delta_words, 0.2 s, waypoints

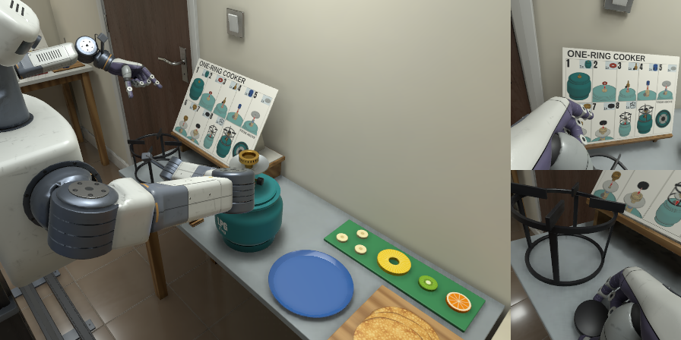R -287 800 1059, -42 90 13, 29 0 96, 31, tips 15 15 124, 15 76 125, 6 45 63, -10 42 56, -22 42 51. L -367 509 1242, 53 71 -47, -67 0 -74, 71, tips 15 12 123, 16 -104 124, 7 -43 74, -10 -40 66, -21 -39 59. Base. Camera 820, 1 56 83, 100 -2 0

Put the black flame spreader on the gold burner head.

R right 2 up 39 near 1 close 15t501509499i501491499m500500500r499500500l500500500 L right 0 open 1t500500500i500498500m500500500r500500500l500500500 B500500500
